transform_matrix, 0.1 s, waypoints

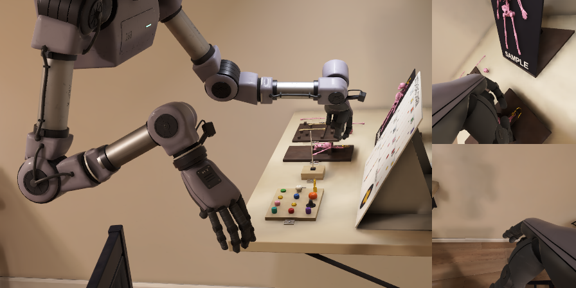R 326 -305 162, -8 23 -97, 84 -50 -19, 96, tips 15 -12 123, 26 105 124, 5 106 125, -16 106 122, -40 102 103. L 458 519 45, -17 -18 -97, -15 -97 20, 5, tips 15 -32 109, 22 -61 110, 5 -44 74, -11 -40 66, -27 -37 59. Base. Camera 678 -1446 724, -28 91 -32, 96 26 -11
right matrix: 0.533 0.842 -0.084 0.326 0.832 -0.505 0.229 -0.305 0.150 -0.192 -0.970 0.162; gripper: 0.096; thumb: 0.015 -0.012 0.123; index: 0.026 0.105 0.124; middle: 0.005 0.106 0.125; ring: -0.016 0.106 0.122; little: -0.040 0.102 0.103
left matrix: 0.975 -0.145 -0.168 0.458 -0.175 -0.968 -0.178 0.519 -0.137 0.203 -0.969 0.045; gripper: 0.005; thumb: 0.015 -0.032 0.109; index: 0.022 -0.061 0.110; middle: 0.005 -0.044 0.074; ring: -0.011 -0.040 0.066; little: -0.027 -0.037 0.059
base: 0.000 0.000 0.000

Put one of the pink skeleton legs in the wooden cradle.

right matrix: 0.533 0.842 -0.084 0.327 0.832 -0.505 0.229 -0.306 0.150 -0.192 -0.970 0.163
left matrix: 0.975 -0.142 -0.171 0.458 -0.172 -0.969 -0.176 0.520 -0.141 0.201 -0.969 0.055; middle: 0.005 -0.043 0.073; ring: -0.012 -0.040 0.065; little: -0.027 -0.038 0.059
